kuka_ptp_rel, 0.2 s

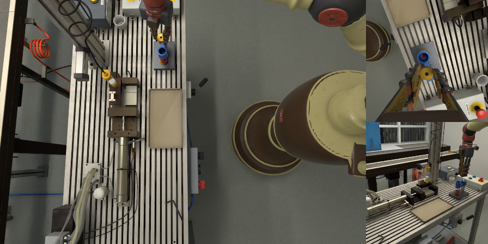R joints 14 38 15 62 1 64 -98, 751 -175 178, 1 1 -100, 99 -11 1, 27. Torso joints 246. Camera 610 251 985, 2 -15 -99, -99 -14 0

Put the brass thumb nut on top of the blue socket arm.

PTP_REL {A1 1.10, A2 1.45, A3 -0.58, A4 -1.68, A5 -0.21, A6 0.92, A7 -4.90}
GRIP(0.0)
